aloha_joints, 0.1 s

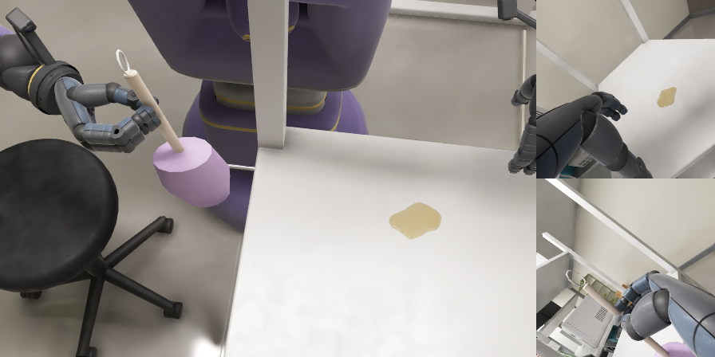R joints 87 59 -71 127 45 -6 134, 513 -72 1042, -16 98 11, 99 17 -3, 1, tips 16 31 105, 26 47 106, 7 47 106. L joints 16 65 35 142 74 -103 36, 409 387 921, 0 0 -100, -100 0 0, 83, tips 17 11 104, 26 -92 107, 7 -92 107. Torso joints 172. Camera 812 115 1538, -43 -7 -90, -14 99 -2
[0.278, 1.136, 0.609, 2.476, 1.298, -1.798, 0.620, 1.00, 0.017, 0.011, 0.104, 0.026, -0.092, 0.107, 0.007, -0.092, 0.107, 1.515, 1.030, -1.232, 2.216, 0.789, -0.102, 2.341, 0.01, 0.016, 0.031, 0.105, 0.026, 0.047, 0.106, 0.007, 0.047, 0.106, 0.172]

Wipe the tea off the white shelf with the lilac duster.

[0.281, 1.137, 0.610, 2.476, 1.302, -1.799, 0.621, 1.00, 0.017, 0.011, 0.104, 0.026, -0.092, 0.107, 0.007, -0.092, 0.107, 1.615, 0.939, -1.192, 2.186, 0.721, -0.240, 2.507, 0.00, 0.023, 0.064, 0.086, 0.026, 0.024, 0.090, 0.007, 0.034, 0.099, 0.171]
